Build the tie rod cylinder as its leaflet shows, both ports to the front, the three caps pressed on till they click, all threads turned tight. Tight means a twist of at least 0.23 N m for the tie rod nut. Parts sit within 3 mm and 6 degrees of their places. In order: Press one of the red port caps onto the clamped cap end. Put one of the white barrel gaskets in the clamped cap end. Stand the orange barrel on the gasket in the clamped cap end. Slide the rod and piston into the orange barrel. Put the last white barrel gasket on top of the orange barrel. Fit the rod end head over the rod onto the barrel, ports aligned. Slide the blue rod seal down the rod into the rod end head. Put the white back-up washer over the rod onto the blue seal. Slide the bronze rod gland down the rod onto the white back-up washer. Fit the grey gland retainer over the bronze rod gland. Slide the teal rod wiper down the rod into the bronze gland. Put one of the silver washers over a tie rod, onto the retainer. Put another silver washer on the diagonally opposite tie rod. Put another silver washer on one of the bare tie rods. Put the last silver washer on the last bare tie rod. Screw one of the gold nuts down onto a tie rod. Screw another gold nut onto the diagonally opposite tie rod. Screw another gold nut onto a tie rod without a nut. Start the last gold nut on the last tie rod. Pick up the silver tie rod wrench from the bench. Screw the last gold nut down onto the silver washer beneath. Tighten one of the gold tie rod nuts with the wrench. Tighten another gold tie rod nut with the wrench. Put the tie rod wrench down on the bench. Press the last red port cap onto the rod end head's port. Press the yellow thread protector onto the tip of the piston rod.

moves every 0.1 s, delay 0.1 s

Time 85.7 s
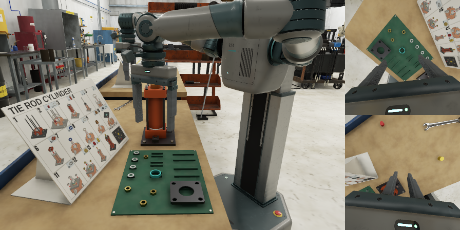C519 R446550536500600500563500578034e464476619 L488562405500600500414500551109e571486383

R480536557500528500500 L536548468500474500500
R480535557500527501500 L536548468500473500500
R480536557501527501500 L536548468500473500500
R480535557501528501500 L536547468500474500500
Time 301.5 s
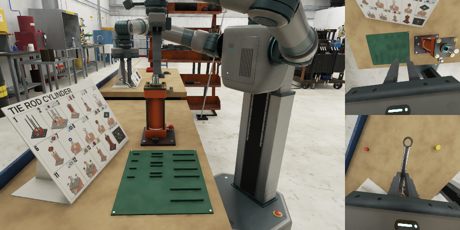C519 R441552539500600501588500548017e464482623 L486524435500600501487499599025e558475395

R525457433499477500500 L496504432499481501500
R522465440499480500500 L496503437499482501500
R518477452500483500500 L497503445500484500500
R513498468500489500500 L498502462
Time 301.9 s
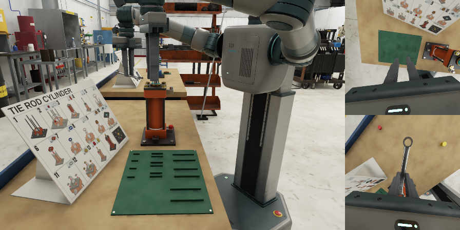C519 R449539517500600500573500569017e460471602 L484526412500600501466499594025e564477390

R508515482500493500500 L500501479499494500500
R504519492
hold
hold
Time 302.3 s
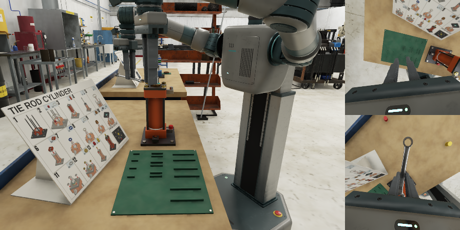C519 R450543512500600501568500573017e458473597 L484526407500600500461500592025e565478389

hold
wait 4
R501499501
L501499501
hold
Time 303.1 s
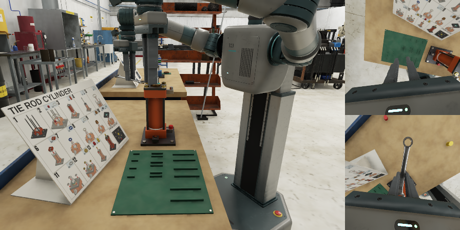C519 R451544512500600500568500573017e458473597 L484526407500600500461500592025e565478389

hold
R502499501
R503499500
R506499499
R508499497
R510498496
